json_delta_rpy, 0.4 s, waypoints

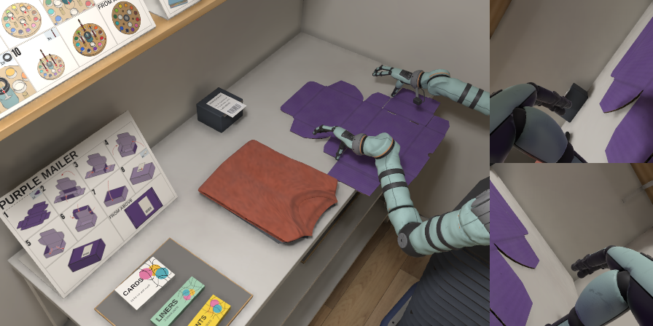R 658 -320 40, 59 -4 -81, 80 18 58, 81, tips 17 -13 102, 18 89 104, 3 90 105. L 605 78 42, 56 19 -81, -82 -3 -57, 81, tips 12 17 100, 18 -89 104, 3 -90 105. Base. Camera -22 1059 1140, 49 -48 -72, -70 -71 0

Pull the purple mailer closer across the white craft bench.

{"right": {"position": {"x": 2.8, "y": 0.0, "z": -4.0}, "rotation": {"roll": 0.0, "pitch": 0.3, "yaw": -0.1}, "thumb": {"thumb_x": -5.7, "thumb_y": 2.8, "thumb_z": 1.2}, "index": {"index_x": 0.0, "index_y": -0.1, "index_z": 0.0}, "middle": {"middle_x": 0.0, "middle_y": -0.1, "middle_z": 0.0}}, "left": {"position": {"x": 4.2, "y": 1.4, "z": -4.0}, "rotation": {"roll": -0.2, "pitch": 0.4, "yaw": 0.0}, "thumb": {"thumb_x": 1.5, "thumb_y": -8.9, "thumb_z": 3.8}}}
